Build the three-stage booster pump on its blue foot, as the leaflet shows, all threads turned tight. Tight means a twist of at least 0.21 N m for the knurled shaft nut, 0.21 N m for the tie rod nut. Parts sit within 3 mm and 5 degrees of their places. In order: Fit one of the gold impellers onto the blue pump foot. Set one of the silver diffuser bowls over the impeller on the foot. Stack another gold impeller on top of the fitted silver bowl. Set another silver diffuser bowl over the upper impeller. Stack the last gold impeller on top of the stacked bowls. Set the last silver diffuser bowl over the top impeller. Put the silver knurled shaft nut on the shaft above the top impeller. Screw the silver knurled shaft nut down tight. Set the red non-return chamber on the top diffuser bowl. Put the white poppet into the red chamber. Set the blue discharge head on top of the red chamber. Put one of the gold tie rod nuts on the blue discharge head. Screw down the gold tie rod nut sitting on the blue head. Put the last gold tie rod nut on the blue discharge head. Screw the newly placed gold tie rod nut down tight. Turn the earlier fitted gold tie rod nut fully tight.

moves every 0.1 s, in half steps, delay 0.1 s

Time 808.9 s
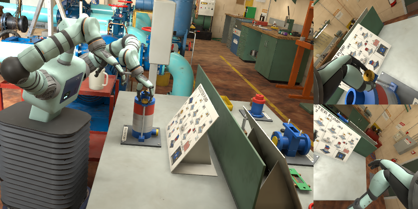C521 R466587519500600500589500454081t513477596i518600597m503601598e389578496 L500621569500600499405500530021t512484605i513437605m506464562e471573652

L487496529
L465496498500500500500
L465496469
L478496454
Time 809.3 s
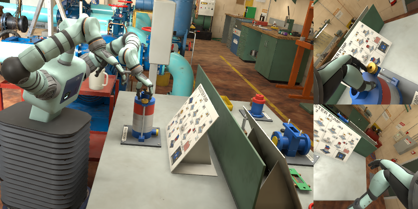C521 R466587519500600500589500454081t513477596i518600597m503601598e390579495 L498621574500600500405500531021t512484605i513436605m506464562e471571656

L495498447i502507500
L513498456i503512500
L531496485
L543496514i500501500
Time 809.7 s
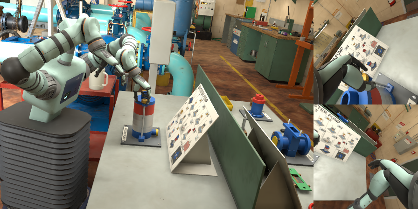C521 R466587519500600500589500454081t513477596i518600597m503601598e389579495 L497621564500600501405499530022t512484604i513436605m506464562e468573646

L536496538
L519498552
L500498554t493495500i500499500
L482498548t491490499
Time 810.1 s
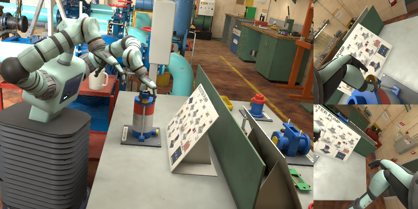C521 R466587519500600500589500454081t513477596i518600597m503601598e390579496 L504621569500600500405500530029t520493605i513438605m506464562e472575652

L464498522
L455496493t500499500
L461496468
L476496452
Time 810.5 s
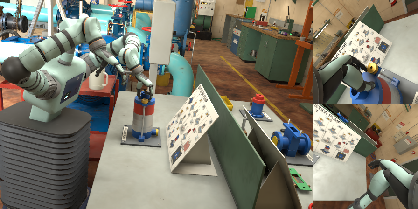C521 R467587519500600500589500454081t513477596i518600597m503601598e390579495 L498622574500600500405500530020t511483604i513437605m506464562e471571656

L495498450i502508500
L514496460i502512500
L533496486i501505500
L543496514i500501500
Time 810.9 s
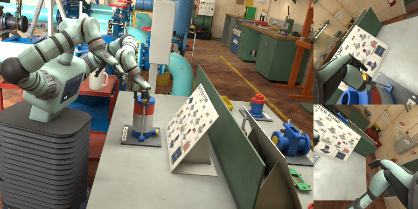C521 R466587519500600500589500454081t513477596i518600597m503601598e389579495 L497621565500600501405500530022t513485605i512435606m506464562e469573646

L536498538i500499500
L521498550
L500498554t493495499
L482498548t491490499
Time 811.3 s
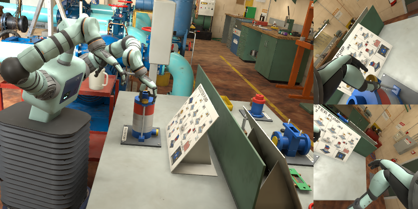C521 R466587519500600500589500454081t513477596i518600597m503601598e390579496 L504621569500600500405500531029t520493605i513438606m506464562e472575652

L464496522
L455496493t499498500
L461496468t501500500
L476496452
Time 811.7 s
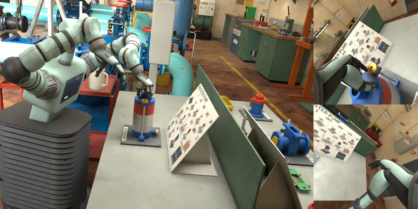C521 R467587519500600500589500454081t513477596i518600597m503601598e390579495 L498622574500600500405500530020t511484604i513437606m506464562e471571656

L495498450t501501500
L514496460i503512499
L533496486i501505499
L541496513i500501500
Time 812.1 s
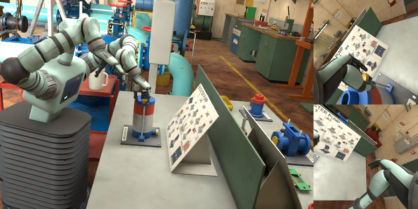C521 R466587519500600500589500454081t513477596i518600597m503601598e389579495 L497621564500600501405499530021t513484604i513437605m506464562e469574646

L536498538
L521498550
L502498556t493495500i500499500
L482498548t491490500
